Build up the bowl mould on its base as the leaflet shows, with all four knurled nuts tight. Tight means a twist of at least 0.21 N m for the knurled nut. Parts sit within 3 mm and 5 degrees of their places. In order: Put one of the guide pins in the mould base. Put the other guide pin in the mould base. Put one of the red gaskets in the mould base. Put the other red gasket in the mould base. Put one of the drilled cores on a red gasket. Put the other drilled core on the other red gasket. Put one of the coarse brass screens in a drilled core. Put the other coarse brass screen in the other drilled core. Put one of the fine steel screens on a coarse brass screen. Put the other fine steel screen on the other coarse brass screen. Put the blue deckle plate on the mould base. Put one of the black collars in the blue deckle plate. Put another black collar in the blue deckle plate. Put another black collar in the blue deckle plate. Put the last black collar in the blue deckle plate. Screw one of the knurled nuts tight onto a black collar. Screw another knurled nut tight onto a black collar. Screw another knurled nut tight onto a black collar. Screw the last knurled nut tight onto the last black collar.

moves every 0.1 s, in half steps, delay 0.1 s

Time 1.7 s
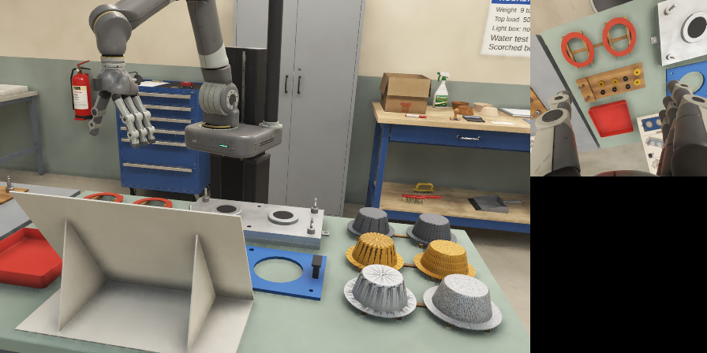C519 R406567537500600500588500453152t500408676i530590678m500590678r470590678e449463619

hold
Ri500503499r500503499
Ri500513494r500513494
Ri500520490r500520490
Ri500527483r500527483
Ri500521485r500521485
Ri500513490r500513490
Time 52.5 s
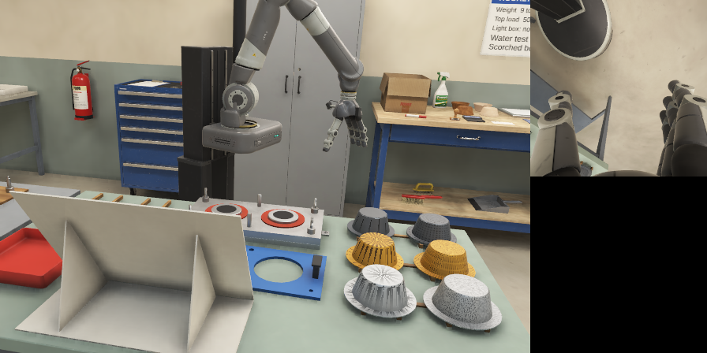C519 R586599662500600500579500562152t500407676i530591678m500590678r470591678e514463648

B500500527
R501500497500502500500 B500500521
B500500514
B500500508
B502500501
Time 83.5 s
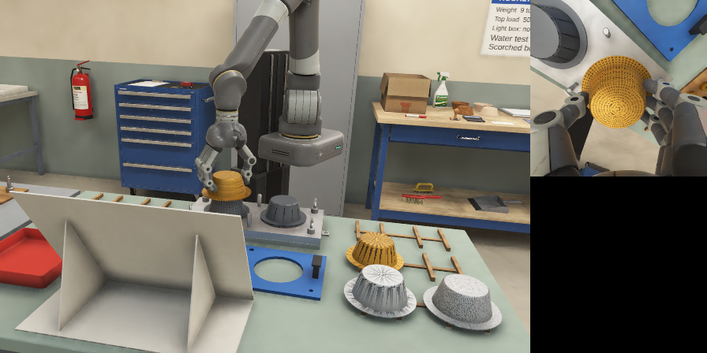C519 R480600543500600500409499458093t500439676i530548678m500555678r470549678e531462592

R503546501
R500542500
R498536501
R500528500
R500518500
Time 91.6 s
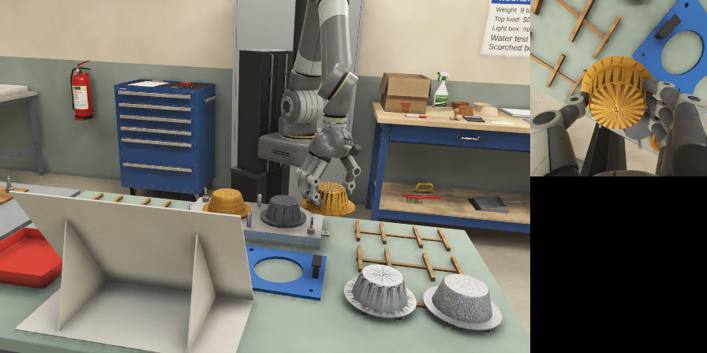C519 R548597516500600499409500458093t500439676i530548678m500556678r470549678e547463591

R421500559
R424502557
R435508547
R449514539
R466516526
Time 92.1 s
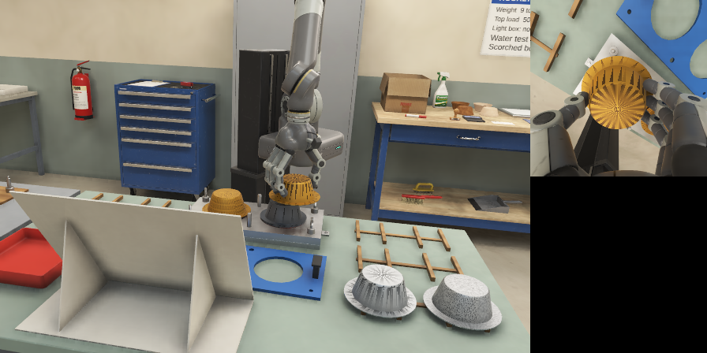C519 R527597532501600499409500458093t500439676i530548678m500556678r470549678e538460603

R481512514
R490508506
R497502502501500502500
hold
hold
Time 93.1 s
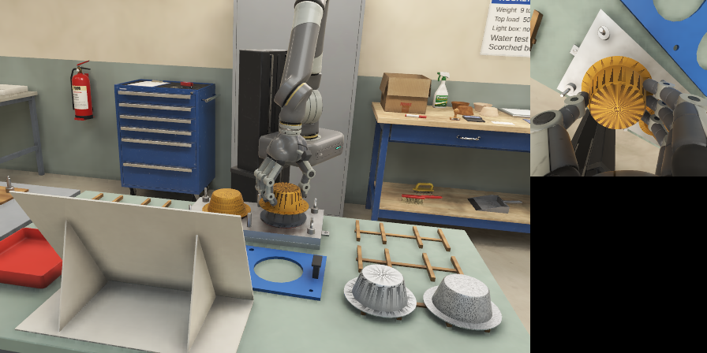C519 R522607535497600501409497458093t500439676i530548678m500556678r470549678e541461595

R501528502
R500520500
R500512500
R500506500
Rt500514500i500496500m500488500r500497500
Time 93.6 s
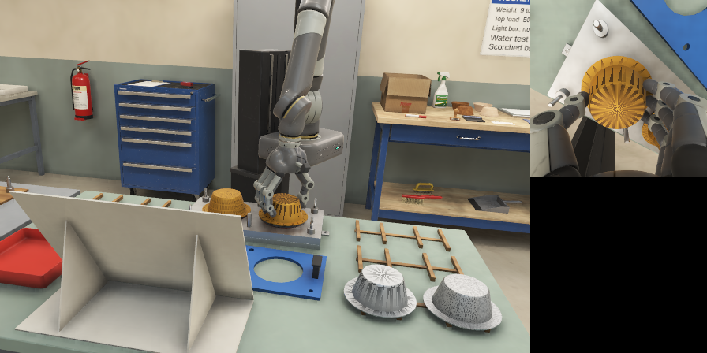C519 R522615535497600501409497458093t500439675i530548678m500556678r470549678e543464587

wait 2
Rt500507500i500498500m500494500r500498500
R500498500t500499500i500499500m500499500r500499500
R500488500t500498500i500501500m500501500r500501500
R500472500t500497500i500503500m500503500r500503500
R500454500t500497500i500504500m500504500r500505500
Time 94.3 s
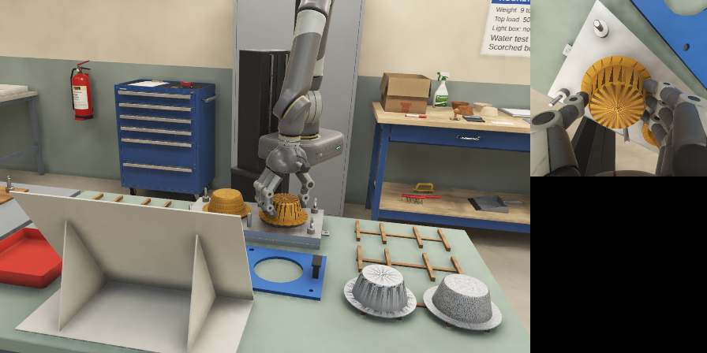C519 R522614535497600500409498458096t500437675i530549678m500557678r470549678e543463588

R502444499t500492500i500516500m500510500r500515500
R506454494i500516500m500509500r500516500
R514472484t500496500
R533490465502500499500r500505500
R552498447
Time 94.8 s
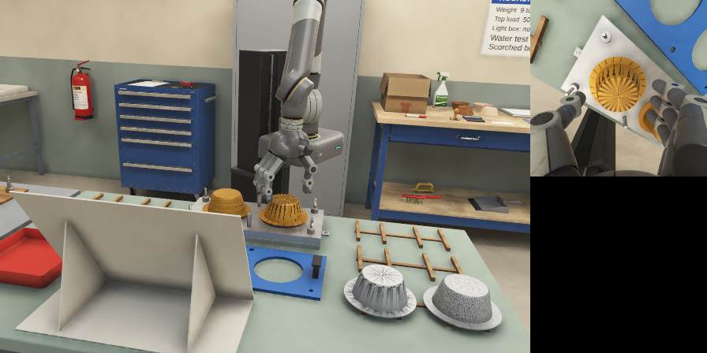C519 R524602534497600500409497458113t500430676i530565678m500567678r470566678e539460600

R567500434
R574500426
R577500424
R577500424499500498500
R577500424e534522448
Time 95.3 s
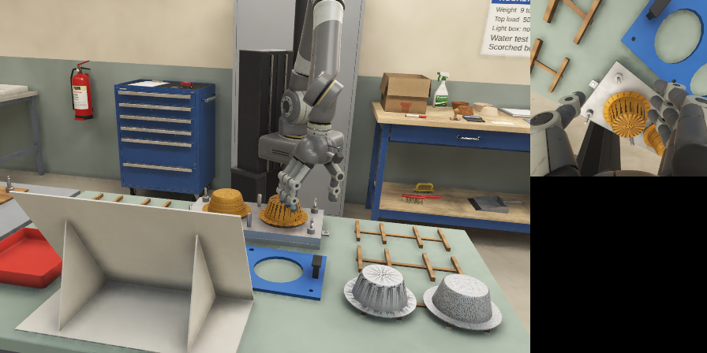C519 R541602516497600501409498458114t500431676i530567678m500567678r470567678e549464586

R576500422
R574500423
R577500424
R577500424498500497500
R574500423
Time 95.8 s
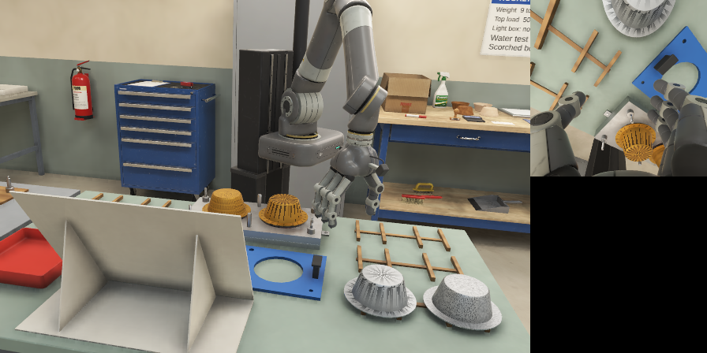C519 R561602496497600501409498458114t500431676i530567678m500567678r470567678e561472572

R574500423
R574500423
R574502423
R576506422
R577514424
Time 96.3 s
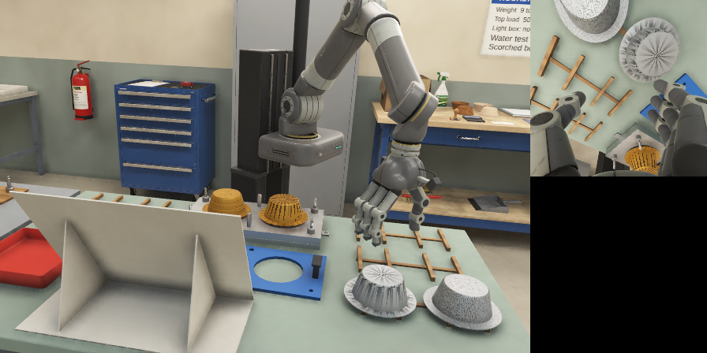C519 R584602473498600501409499458114t500431676i530567678m500567678r470567678e571485558

R576520425
R574522426
R571522425498500497500
R563522435
R550522445
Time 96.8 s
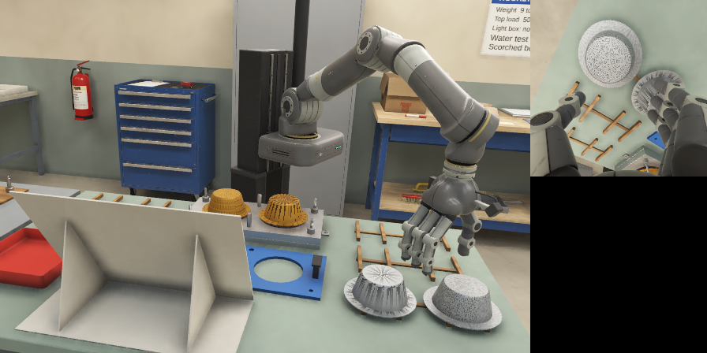C519 R605607452499600501409499458114t500431676i530567678m500567678r470567678e580509542

R533518463
R518516477
R507508489
hold
hold
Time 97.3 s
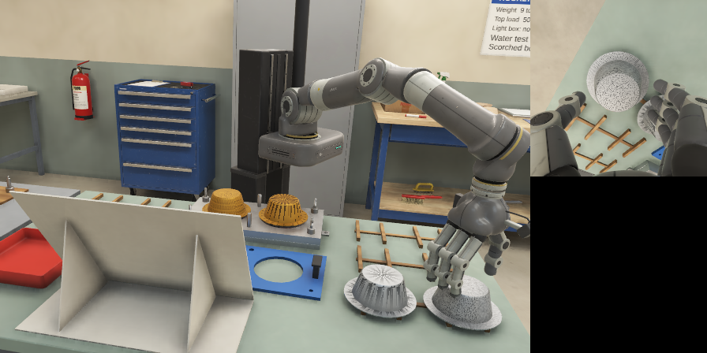C519 R613611443499600501409499458114t500431676i530567678m500567678r470567678e582526535

hold
R500520500t500498500i500503500m500503500r500502500
R500542500497500499500
R500548500t500498500m500502500
R500538500
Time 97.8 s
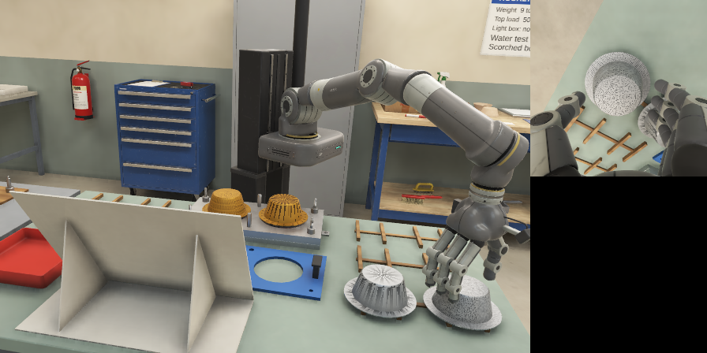C519 R613616443500600500409499458116t500430676i530569678m500569678r470569678e582526535

R500526500
R500516500
R500508500
hold
hold
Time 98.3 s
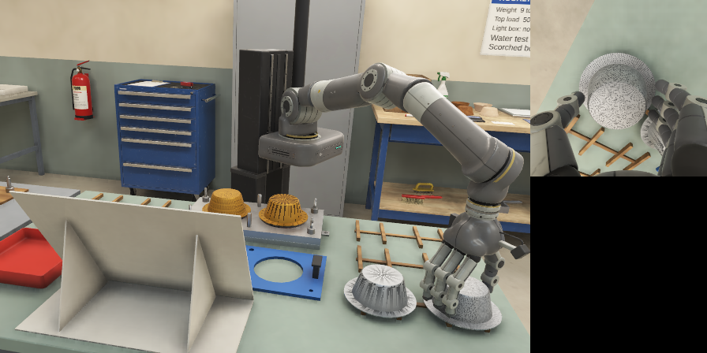C519 R613623443500600499409499458118t500429676i530569678m500570678r470569678e583528534

hold
Rt500510500i500492500m500492500r500492500
R503502501t500513500i500488500m500488500r500489500
Ri500488500m500488500r500489500
R500500500503500501500i500488500m500488500r500488500
Rt500493500i500488500m500501500r500488500
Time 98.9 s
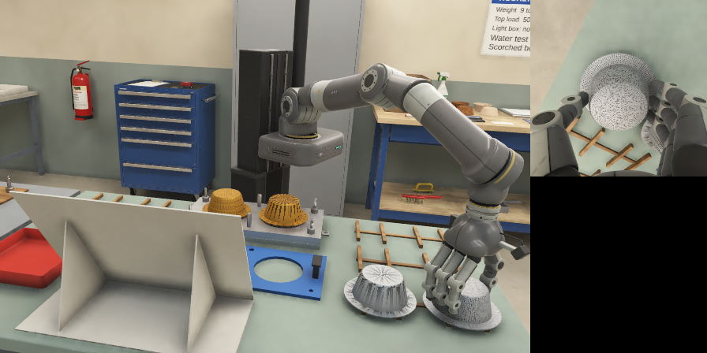C519 R614623443500600499409499458101t500437676i530560678m500562678r470561678e583529534

R499500498500500500500t500497500i500501500m500499500r500501500
Rt500504501i500502500m500498500r500503500
R501500502t500511501i500499500m500495500r500500499
Rt500516500i500492499m500490500r500492499
Rm500488500
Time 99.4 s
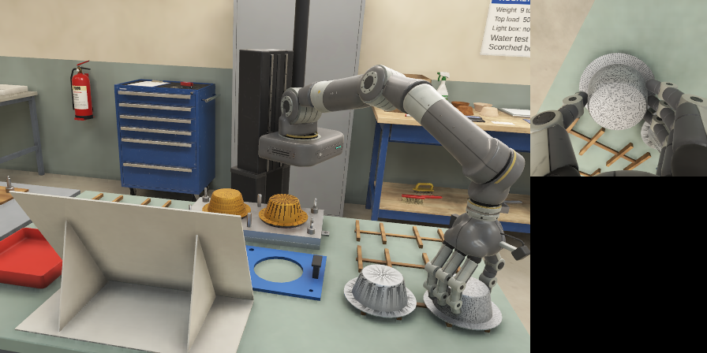C519 R614623443500600500409500458100t500436676i530553678m500560678r470554678e583530534

Ri500492500m500487500r500492500
Rt500513500r500493500
R500498500
R500488500t500514500
R498470501
R493444507
R482426513
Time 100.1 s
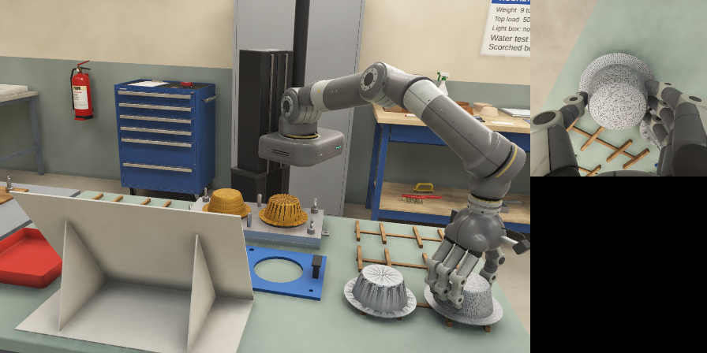C519 R613618443500600500409500458098t500437676i530551678m500559678r470552678e583528534

R465418527
R447420540
R431432552
R421450559
R414472563
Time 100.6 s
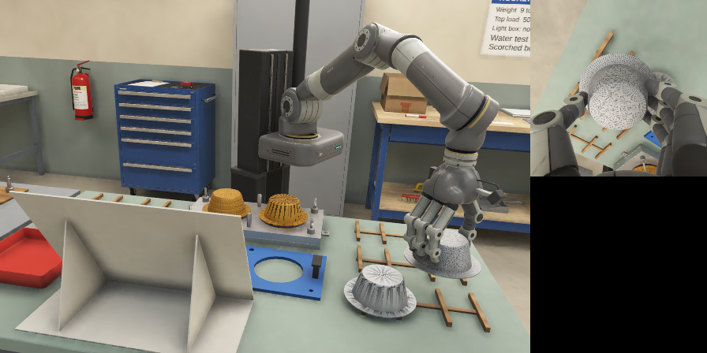C519 R600598453500600499409500458098t500437676i530551678m500559678r470552678e578504544

R412488567
R410498568e457436544
R409500566
R411500565
R412498567
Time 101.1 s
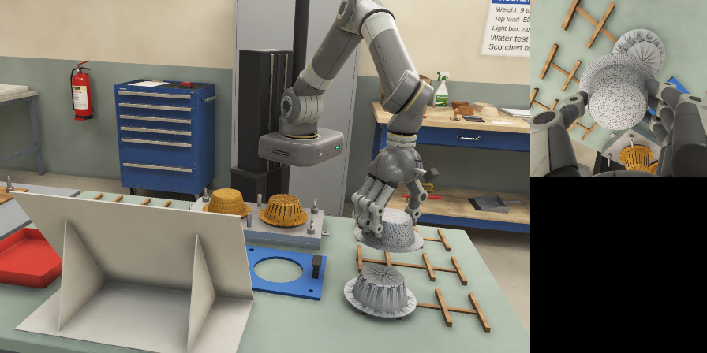C519 R575596471500600499409500458098t500437676i530551678m500559678r470552678e567483558

R412498567
R412500567
R411500565
R414500566
R412500567
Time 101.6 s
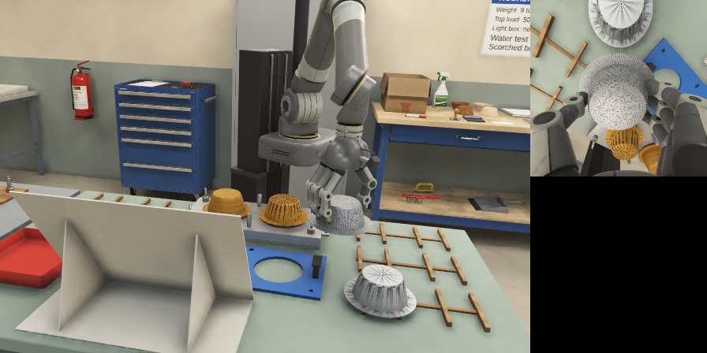C519 R551596490500600499409500458098t500437676i530551678m500559678r470552678e556472571

R412500567
R411498565
R411498565
R412500567
R412500567
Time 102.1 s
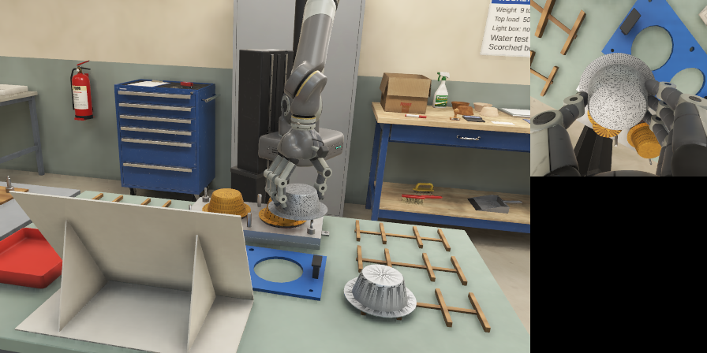C519 R527596508500600499409500458098t500437676i530551678m500559678r470552678e546465582

R414500566
R413500564
R411500565
R412500567
R414500566
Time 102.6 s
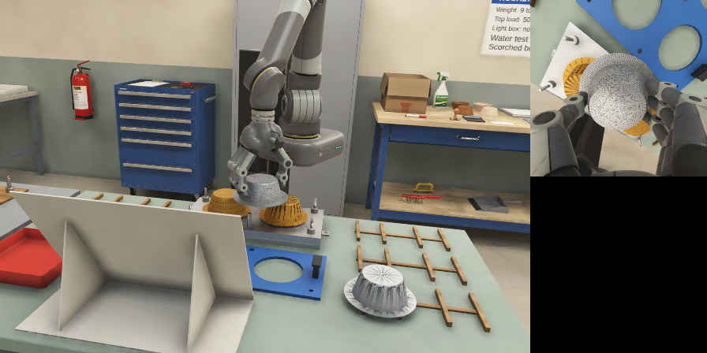C519 R502596526500600499409500458098t500437676i530551678m500559678r470552678e537462592

R414500563
R425506554
R439514545
R458516531
R476514518
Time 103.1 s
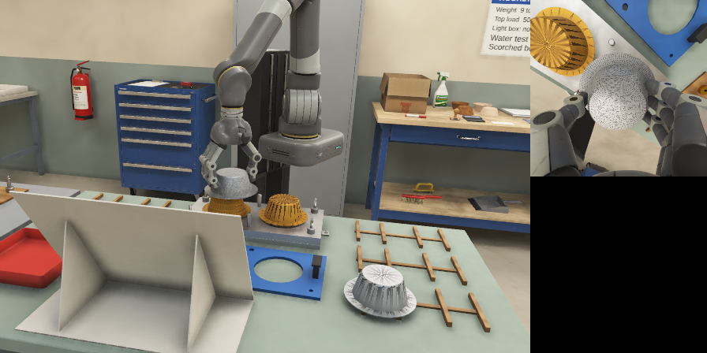C519 R482598541500600499409500458098t500437676i530551678m500559678r470552678e532461595

R488508507
hold
R500500500
hold
hold
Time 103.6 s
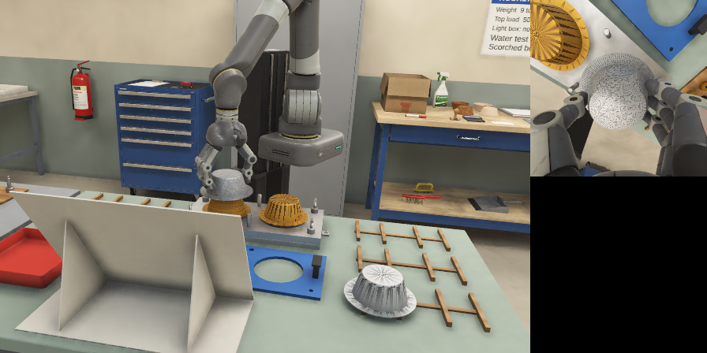C519 R480600543500600500409500458098t500437676i530551678m500559678r470552678e532462593

hold
R500518500498500501500
R502538499
R502548499499500503500
R500546500
R501536502
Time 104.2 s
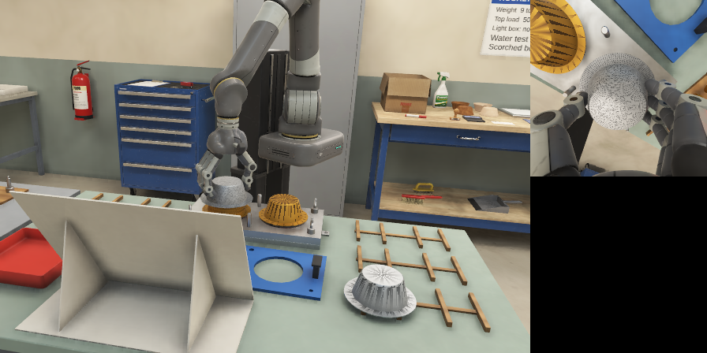C519 R480607543499600499409499458098t500437676i530551678m500559678r470552678e531464586

R501528502
R500520500
R500512500
R500506500
hold
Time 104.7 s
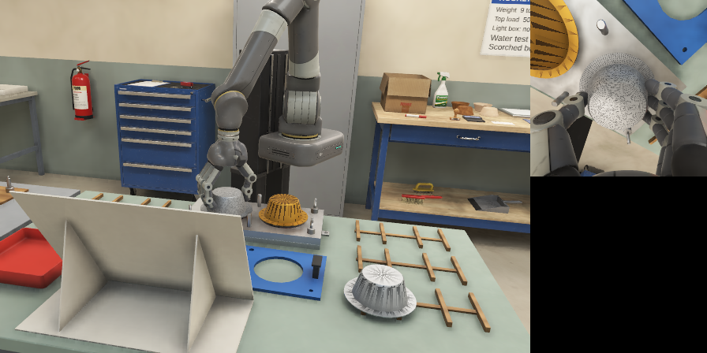C519 R480614543498600499409498458098t500437676i530551678m500559678r470552678e529466580

R501502502
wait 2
Rt500510500i500495500m500491500r500496500
R500498500t500503500i500498500m500497500r500499500
R500488500t500499500i500501500m500501500r500501500
R500472500t500498500i500502500m500502500r500502500
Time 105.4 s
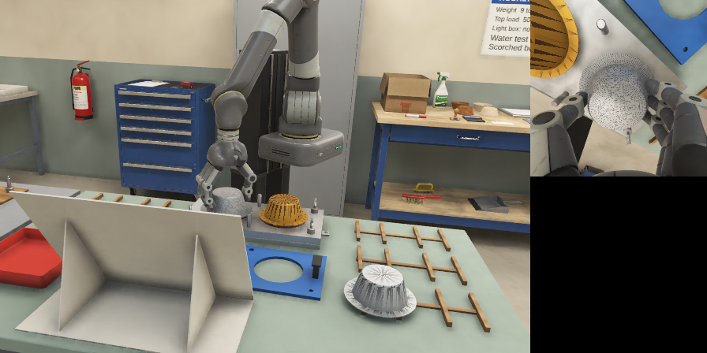C519 R480614543499600499409498458100t500436676i530551678m500559678r470552678e529466580

R501452502t500497500i500504500m500503500r500504500
R502440499t500496500i500505500m500504500r500505500
R507448493t500490500i500516500m500512500r500516500
R515466483t500494500m500509500
R533484463502500499500m500504500
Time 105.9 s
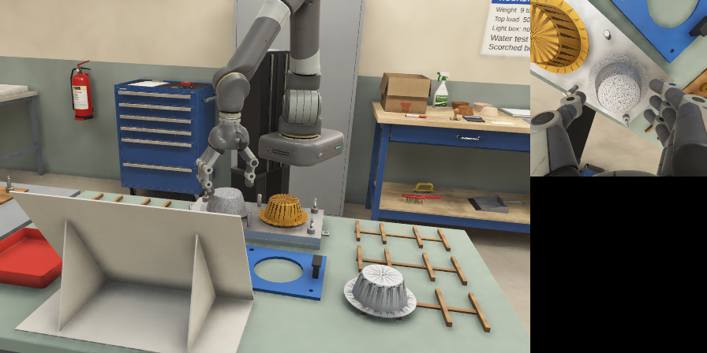C519 R482601542498600498409498458116t500429676i530563679m500568678r470564678e532462592

R552496444
R568502432
R574500426i500501500
R576500425
R577500424
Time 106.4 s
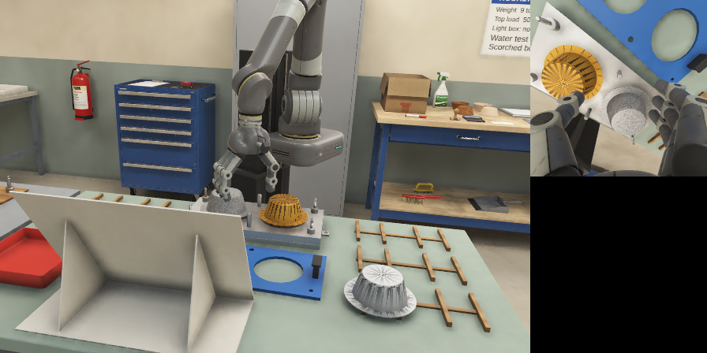C519 R498600525498600499409498458119t500428676i530569678m500570678r470570678e537463588

R576500422e521514466
R576500422
R574500423499500498500
R577500424
R576500425
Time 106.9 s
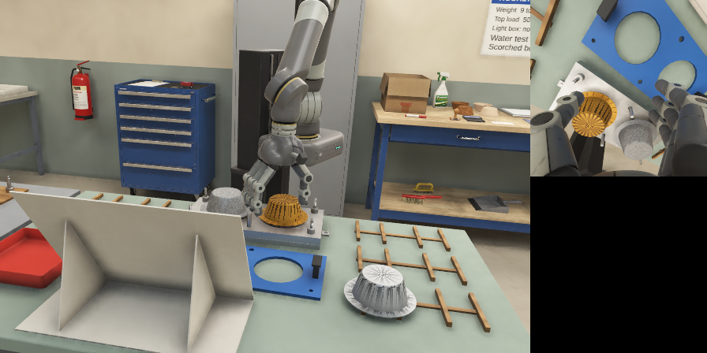C519 R519600503498600500409498458119t500428676i530569678m500570678r470570678e544467577

R576500425
R576500425
R576502422
R576508422
R574516423499500498500
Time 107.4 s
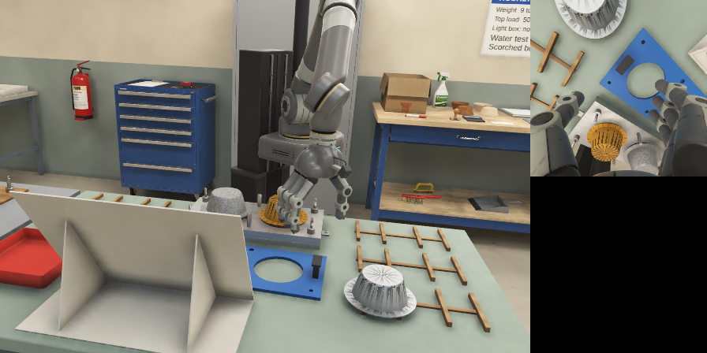C519 R538600484498600500409499458119t500428676i530569678m500570678r470570678e554475565

R576522425
R576522425
R574522426
R572522427
R563522435
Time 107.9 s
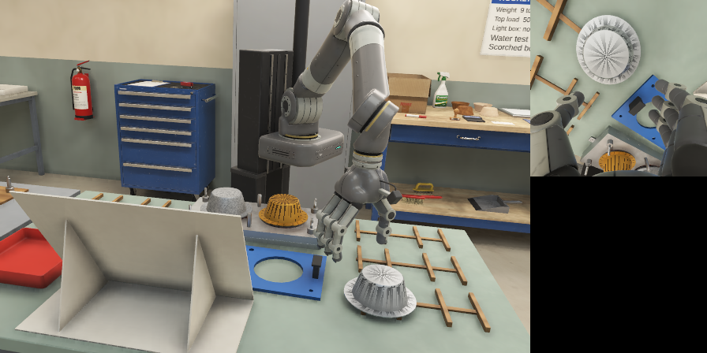C519 R561606461499600500409499458119t500428676i530569678m500570678r470570678e564490550

R550522448
R533518465
R520514478
R508508490
R501502497499500498500
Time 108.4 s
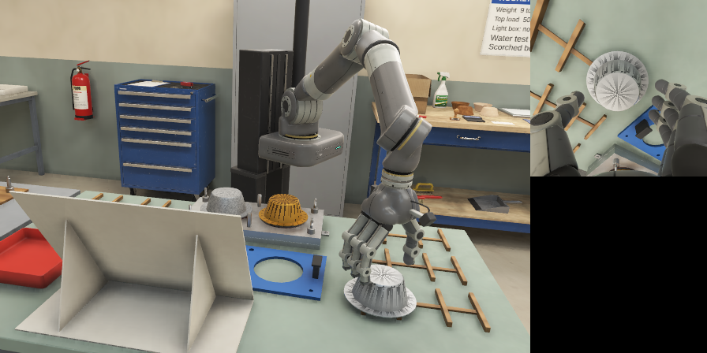C519 R572611450499600500409499458119t500428676i530569678m500570678r470570678e569502541

hold
hold
R501522502
R501542502
R498548501
